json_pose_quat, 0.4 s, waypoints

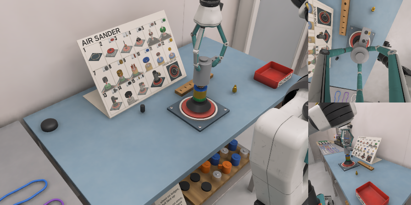R 445 -173 208, 0 -1 -100, -97 24 0, 53, tips 0 -32 199, 29 17 199, -29 17 199. Base. Camera -90 494 705, 60 -51 -62, -65 -76 -1
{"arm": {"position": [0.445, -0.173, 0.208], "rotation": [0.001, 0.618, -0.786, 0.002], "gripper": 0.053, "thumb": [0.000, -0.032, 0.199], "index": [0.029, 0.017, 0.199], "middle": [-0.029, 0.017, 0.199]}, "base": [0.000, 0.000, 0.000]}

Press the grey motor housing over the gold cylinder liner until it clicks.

{"arm": {"position": [0.445, -0.173, 0.203], "rotation": [0.002, 0.618, -0.786, 0.001], "gripper": 0.038, "thumb": [0.000, -0.023, 0.197], "index": [0.014, 0.009, 0.196], "middle": [-0.014, 0.009, 0.195]}}
